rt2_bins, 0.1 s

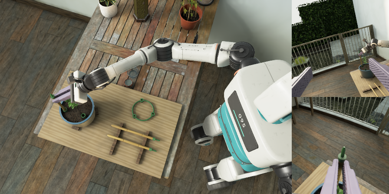R 805 -320 270, 82 -9 -57, -10 -99 0, 10. L 304 315 567, 77 -63 -11, -64 -76 -11, 128. Base. Camera 519 158 1285, -8 -36 -93, -97 24 0

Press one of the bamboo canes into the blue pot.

0 128 128 127 128 127 128 199 128 128 128 128 128 128 0 128 128 128
